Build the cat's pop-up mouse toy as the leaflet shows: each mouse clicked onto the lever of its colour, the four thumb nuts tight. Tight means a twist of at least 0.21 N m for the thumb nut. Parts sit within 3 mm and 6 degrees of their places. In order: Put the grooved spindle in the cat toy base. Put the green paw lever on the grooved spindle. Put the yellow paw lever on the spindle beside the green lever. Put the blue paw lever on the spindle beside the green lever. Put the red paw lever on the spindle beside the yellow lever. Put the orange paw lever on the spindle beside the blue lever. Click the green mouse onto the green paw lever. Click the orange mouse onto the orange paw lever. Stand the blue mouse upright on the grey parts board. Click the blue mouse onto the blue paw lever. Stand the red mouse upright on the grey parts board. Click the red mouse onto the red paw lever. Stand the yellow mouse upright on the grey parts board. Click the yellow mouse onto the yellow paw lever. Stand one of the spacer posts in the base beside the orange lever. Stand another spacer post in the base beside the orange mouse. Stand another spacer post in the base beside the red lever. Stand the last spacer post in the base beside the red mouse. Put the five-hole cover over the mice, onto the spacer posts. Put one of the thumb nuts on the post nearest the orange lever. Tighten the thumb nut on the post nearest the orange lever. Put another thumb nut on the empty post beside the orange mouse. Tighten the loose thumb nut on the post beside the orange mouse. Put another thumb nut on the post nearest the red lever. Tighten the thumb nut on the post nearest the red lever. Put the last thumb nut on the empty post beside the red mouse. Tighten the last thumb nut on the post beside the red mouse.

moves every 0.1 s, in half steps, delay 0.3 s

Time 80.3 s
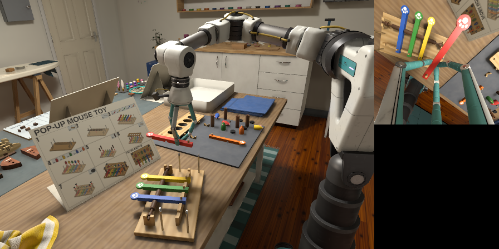C526 R488613441493600498526504596010t500481700i503504698m492504698e547522511

R502548498
hold
R502504498
hold
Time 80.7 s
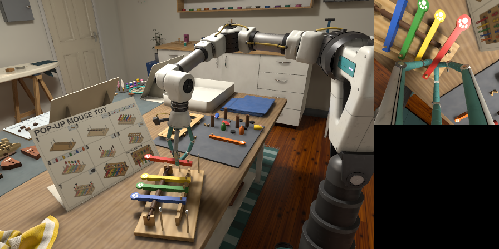C526 R486632440492600498515503599010t500481699i503505698m492504698e543533508

hold
hold
hold
R502498498500496498500
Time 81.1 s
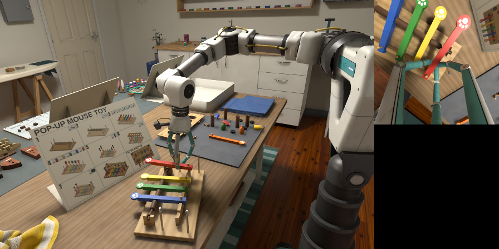C526 R487635439492600498515503599010t500481699i503505698m492504698e543534508

R498500502500492492500
R496504502500488488500
R496508502498490490500
R498510500498492494500
R502510500
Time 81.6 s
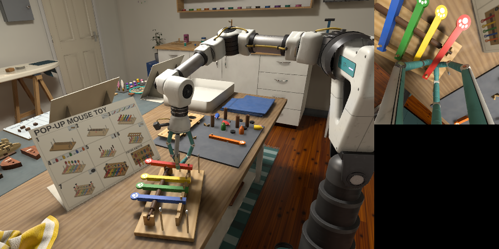C526 R487635440495600498513503599010t500481699i503505698m492504698e543535508

R502512500
R502512498
R502514498
R502512498
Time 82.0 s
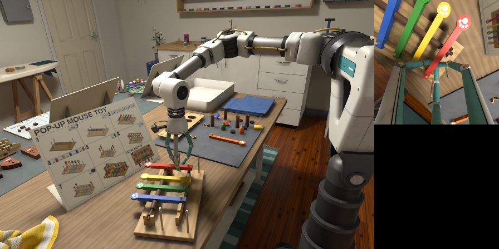C526 R486637440498600496508504600010t500481699i503505698m492504698e542537507

R502512498
R500512498
R502510498
R502506498
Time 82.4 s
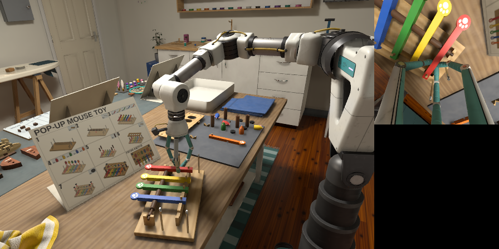C526 R486639440499600496508504600010t500481699i503505698m492504698e542538507

hold
hold
Rt500509497i499494499m501495499
Rt500501500i500499500m500499500
Rt500499500i501500500m499500500
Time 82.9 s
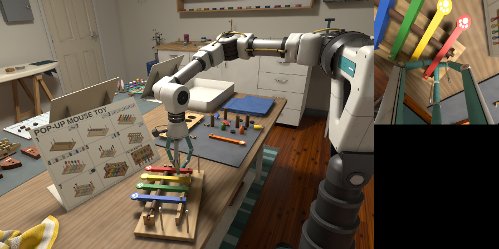C526 R486641440498600496508504600010t500480699i503505698m492504698e542539507

Rt500499500i502501500m498501500
Rt500499500i502501500m498501500
Rt500498500i503501500m497501500
Rt500495500i510504501m493504501
Rt500496500i512504501m493504501
Rt500499500m494504501
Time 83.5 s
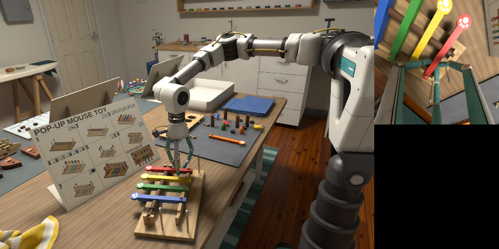C526 R486641440498600496508504600015t500478700i505506698m490506698e542539507

Rt500503500i505501501
R500486498t500504500e500490500
R500462498
R500428498i502501500
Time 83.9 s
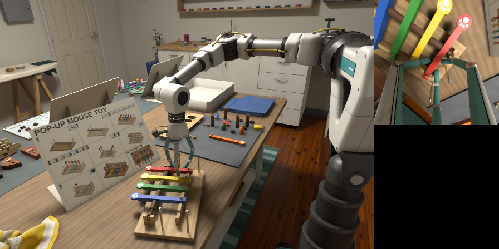C526 R486641440498600496508504600031t500474700i517510699m482510699e542539507

R504392500i501501500
R512374514502504498500
R531374538502508498500
R549406569502512498500t500499500m499501501e565452565
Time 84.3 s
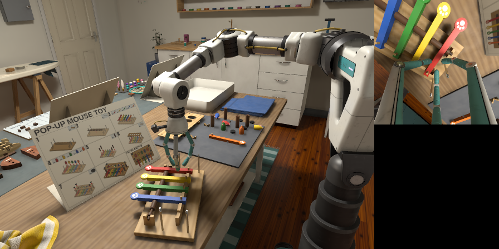C526 R486634440498600496508504600031t500478700i519511700m482511699e542536507

R567454597502516498500e583472581
R580498615502520498500
R584526621502522498500
R586538623502522498500
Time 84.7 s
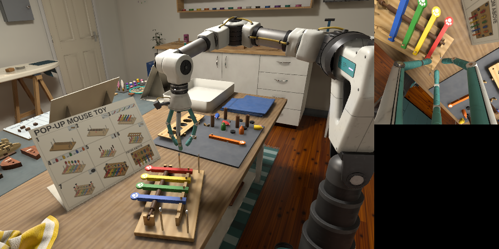C526 R491616448498600497513503599032t500477700i519511700m481511700e548526514

R586542621502522498500
R586542621502522498500e621522570
R586542621502522498500
R586542621502522498500
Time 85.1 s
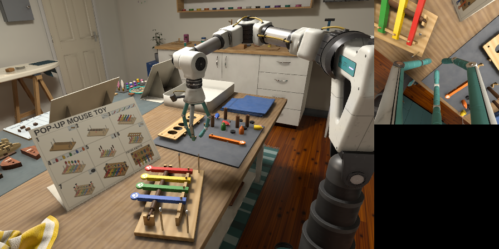C526 R506621471499600498526502596032t500477700i519511700m481512700e570528532

R586542623502522498500
R586544623504522498500
R584546621504522498500e624524528
R573548607504518498500
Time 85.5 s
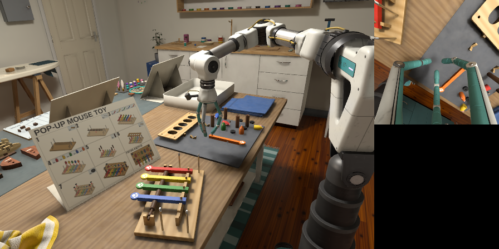C526 R519628489499600499537502593032t500477700i519511700m481512700e586531539

R557548583502514498500
R539542553502510498500
R522526528
hold
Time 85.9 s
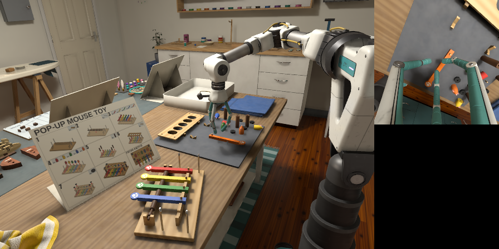C526 R532636509500600500548500588032t500477700i519511700m481512700e607535545

hold
R502498498
hold
R500498498
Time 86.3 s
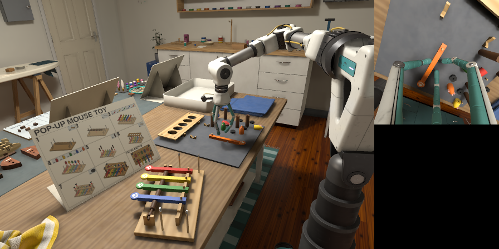C526 R535640514500600500551500586032t500477700i519511700m481512700e613537545

R496512500
R490528502
R490542502
R492546500t500502500i498499500m503498500
R498536498500498502500t500505500i495497500m505497500
Rt500505500m505497500
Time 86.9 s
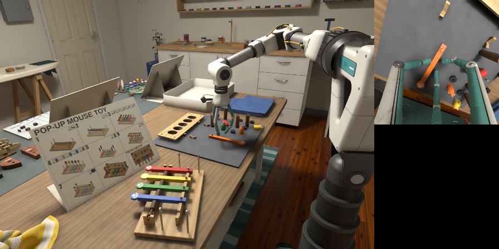C526 R535642514501600501551499586032t500477700i519511700m481512700e611538545

R502506498t500505500i495497500m505497500
Rt500505500i495497500m505496500
R502498498500502500500t500500499i500499500m505496500
Rt500500499m506496499
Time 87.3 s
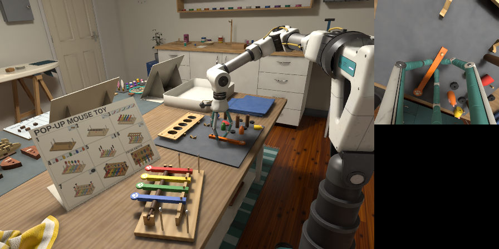C526 R534649515500600500550499587023t500481700i515509700m485509700e609539545

Rm507495499
R500498498500500500500t500501500m506495499
Rm506495499
Rt500503499i496498499m504496498
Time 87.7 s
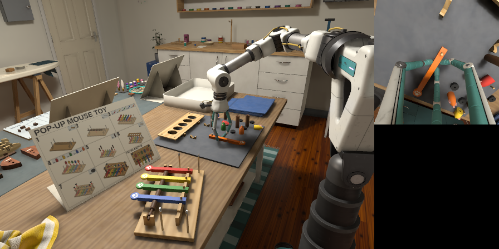C526 R534649515500600500550500586019t500481699i514508700m490507701e609539545

Rt500508497i490495496m508493495
Rt500513496i485492494m513490493
Rt500514495i489492495m512489493
Rt500514496i493493497m510488495
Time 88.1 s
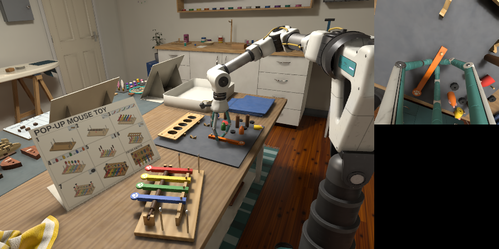C526 R534649515500600500550500586016t500480700i513507700m494506700e609539545

Rt500513496
Ri493493497m509487495
R502488496
R502466496
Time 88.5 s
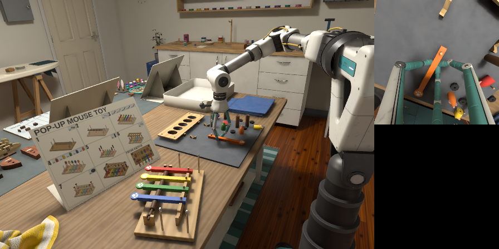C526 R534649515500600500550500586009t500482699i507505697m498505698e609539545

R502434496i493492497m508486495
R500396498
R498368490500504500500e532474504
R490358470500516500500e510468500
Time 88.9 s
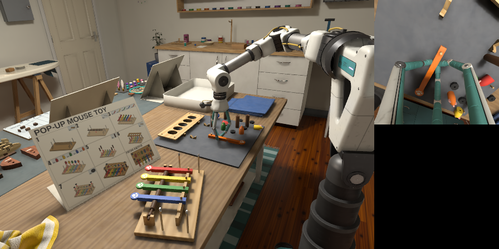C526 R534648515500600500550500586009t500481699i507505698m498505699e609539545

R477370440500534500500i494493497m507486494
R463412404502556500500
R448452377502574500500
R442486359500584500500i495493497m506485495e372472474
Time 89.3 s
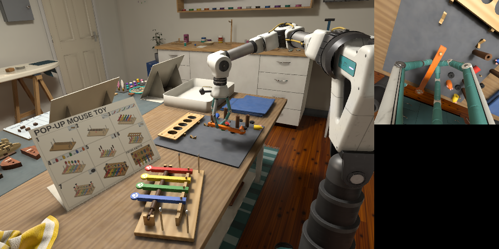C526 R533629514499600500553500585009t500481699i507505698m498505699e614535545

R440500353500588500500e362474464
R440508351500590502500e361480452
R440510349500592504500e361482442
R440510349500592504500
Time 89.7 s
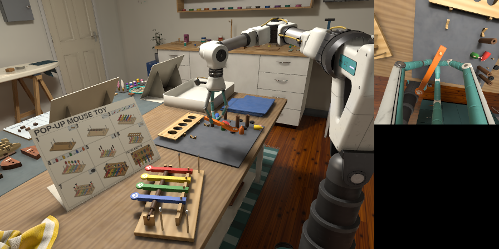C526 R525618496499600501580500560009t500481699i508504698m498504698e599530543

R440510349498592504500i496493498m505485495
R440510349498592504500
R440510351498592504500e379500404
R440510349498592504500e385496394
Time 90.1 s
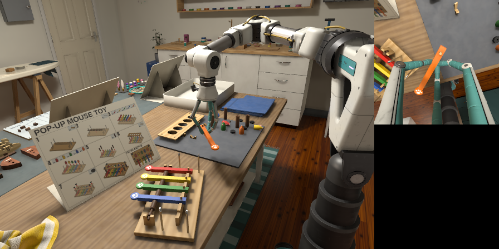C526 R515620472499600502599501513009t500480699i507504697m498504699e574526533

R440510349500590506500e390500383
R440510351500590506500e400508379
R440510351498590506500i497493498m505486495e410512375
R440510351498592506500
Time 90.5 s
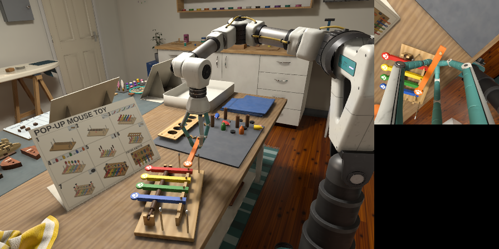C526 R504622447499600502592502462009t500480699i508504698m497504698e552525517

R440508351498592506500
R440508349498592506500
R440512351498590506500
R442520353496588508500t500515495i498492498m505487496
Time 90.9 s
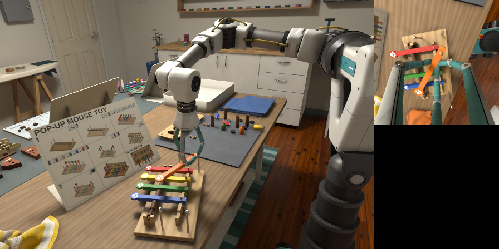C526 R494624423498600504561504421009t500480699i508504698m497504698e536526495

R448530367496580508500
R463544398498560506500
R475548438498538504500
R490536470498520504500
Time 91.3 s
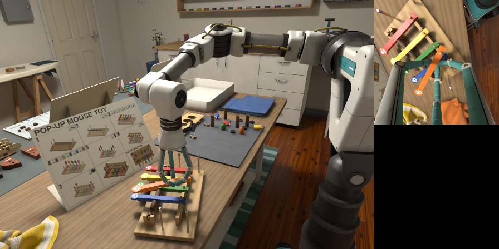C526 R483626399497600505514505401009t500480699i508503698m498504698e526530471

R496518488
hold
hold
hold
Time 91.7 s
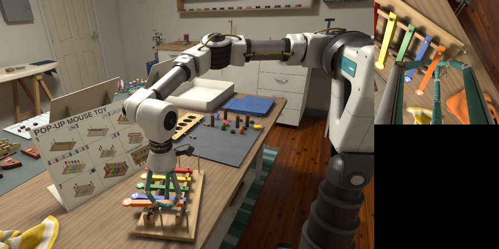C526 R478634385496600504485504401009t500480699i508503698m498503698e523536457

hold
hold
R502498500
hold
R502500500
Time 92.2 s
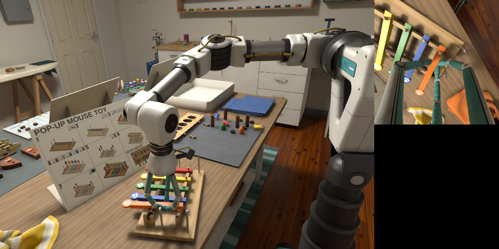C526 R478635385496600504485503401009t500480699i508503698m498503698e523537457

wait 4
R500498498502504498500
R500502496502512496500
R500506494502514496500
R500508494502512498500
R500510496
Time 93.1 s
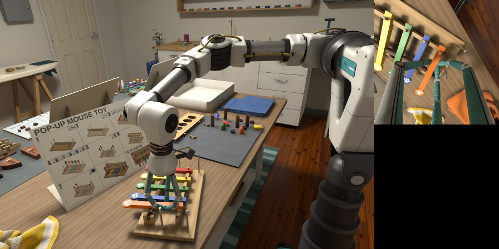C526 R478635385496600504484503401009t500480699i508503698m498503698e523537457

R502510498
R502512498
R502512498
R502512498
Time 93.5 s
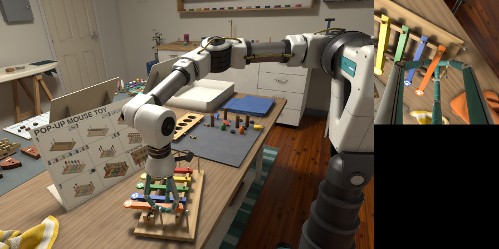C526 R478636385498600505478505403009t500480699i508503698m498503698e523538455

R502512498
R502512498
R502512498
hold
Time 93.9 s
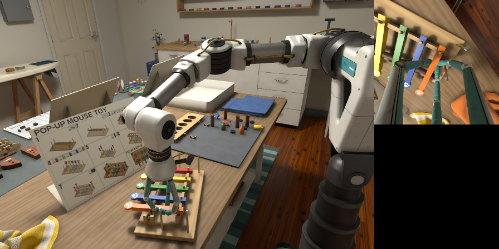C526 R478639385498600505477505403009t500480699i508503698m498503698e523540454

R500504500
hold
hold
Rt500515496i498493499m505491497
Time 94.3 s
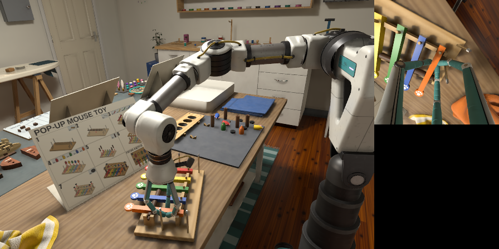C526 R478641385498600505477505403009t500480699i508503698m498503698e523541454

Rt500507498i499497499m502495498
Rt500499500i500500499m499500500
R502500498i501500500m499500500
Rt500498500i502500500m498500500
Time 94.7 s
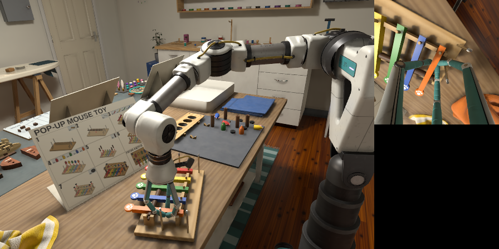C526 R478641385498600505477505403009t500480699i508503698m498504698e523541454

Rt500498500i502500500m497500500
Rt500496500i504501500m496501500
Rt500496500i509505501m488504500
Rt500499500i507505501m484507500
Rt500502500i504504501m489505501
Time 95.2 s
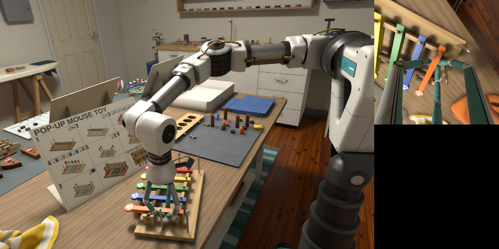C526 R478641385498600505477505403015t500476699i511505698m496506698e523541454

Rt500503500m496502501
Rt500503501i501501501
hold
Rt500501500
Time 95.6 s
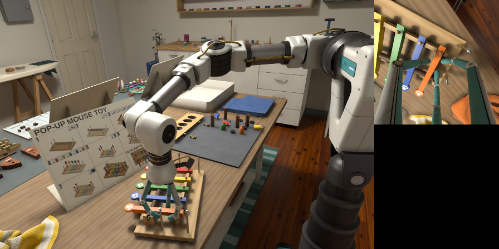C526 R478641385498600505477505403032t500475699i518510699m482511699e523541454

Rm499500501
R502480498
R502452498
R504414508
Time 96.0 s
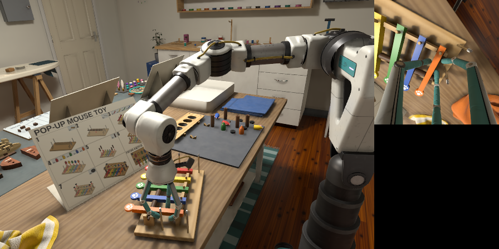C526 R478641385498600505477505403031t500478700i519511700m482511699e523541454

R510384520500500498500t500499500i501501500m499500499
R525384552500498498500t500496500i504503500m496502499
R539408589500496498500
R554446621500494498500i502501500e532450630
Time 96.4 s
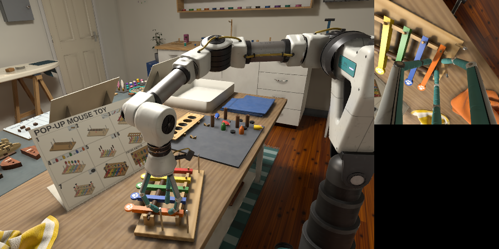C526 R478633386498600505477505403031t500478699i519511700m481511700e523537455

R560478639
R564500645500496498500
R564510647498496498500
R564514647
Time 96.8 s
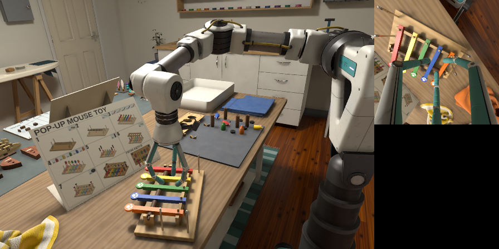C526 R484619401498600505480504402040t500474699i523513700m477513699e526526470

R564514647500496498500
R566514645500496496500
R564514645
R564514645500496498500
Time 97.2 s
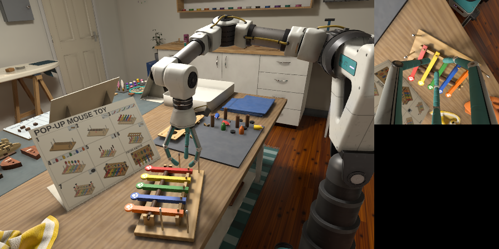C526 R494620425498600504482503402040t500474699i523513700m477513699e536524495

R564514647500496498500
R564512645500494498500e621506602
R564512645
R564514645500496498500
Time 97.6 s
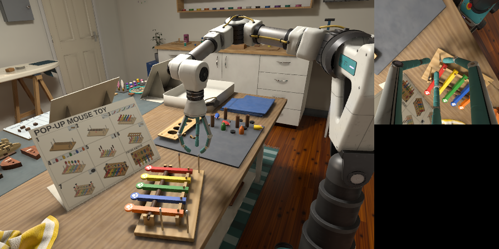C526 R506623453499600503484503401040t500474699i523513700m477513699e556526521

R566514645500496498500
R566514647500494498500
R564512647
R564514645500496498500e641524544
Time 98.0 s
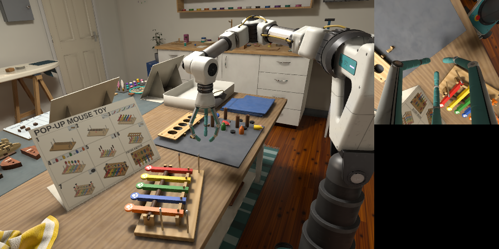C526 R515625475499600502487502401040t500474699i523513700m477513699e572527532

R564514647500496498500e634524532
R564514647500496500500e630526522
R564512647500496500500
R564514645500494500500
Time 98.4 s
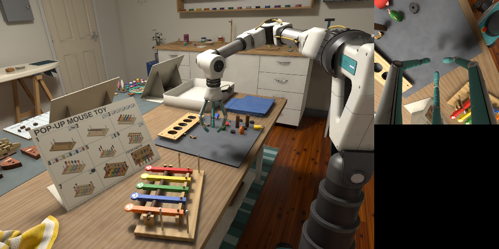C526 R525628500500600501489501401040t500474699i523513700m477513699e596531542

R564518643
R556524623500496498500
R543530593
R527526558
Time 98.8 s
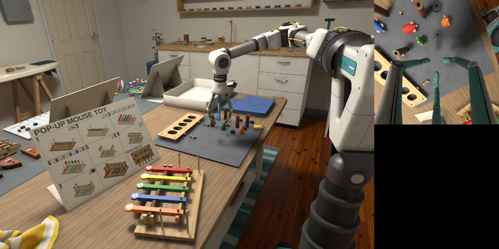C526 R536631524500600500492500400040t500474699i523513700m477513699e617535546

hold
hold
hold
hold
